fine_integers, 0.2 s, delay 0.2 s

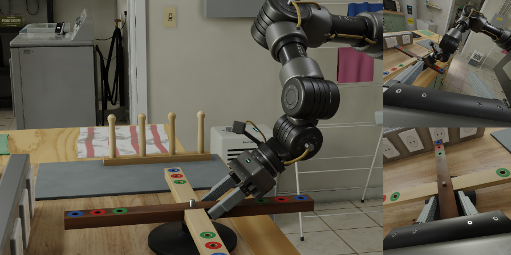R 651 -60 981, 78 -10 -62, -13 -99 0, 54. L 423 188 1199, 23 -94 -24, -97 -25 4, 110. Camera 1012 909 1389, -30 -92 -24, -95 31 0
65096,-6029,98067,27660,-1767,13499,5373,42298,18798,119900,16044,-11978,12116,11000

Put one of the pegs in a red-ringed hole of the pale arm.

64465,-6051,100759,27657,-1748,13513,5373,42274,18773,119921,16048,-11979,12120,11000
